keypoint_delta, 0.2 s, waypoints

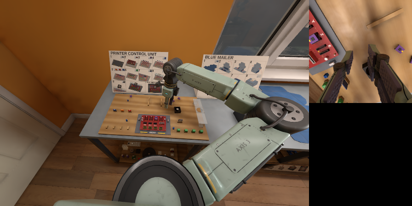R 81 487 430, -1 100 -1, 49 1 87, 29. Base. Head 4 48. Camera 568, 0 74 67, 100 0 0

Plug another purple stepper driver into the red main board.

R521502522515500497485500507 B500500500
